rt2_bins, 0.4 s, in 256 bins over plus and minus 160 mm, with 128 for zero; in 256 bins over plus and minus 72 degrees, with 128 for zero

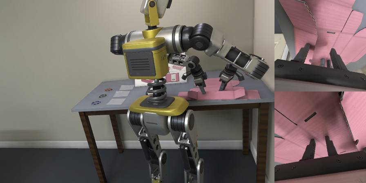R 447 -219 18, 10 37 -92, -97 22 -1, 30. L 367 -126 49, 32 -16 -93, 94 18 29, 60. Base. Camera -883 -475 571, 77 53 -35, 50 -85 -17

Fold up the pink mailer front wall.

0 128 128 128 128 128 128 185 127 128 130 128 128 128 115 128 128 128
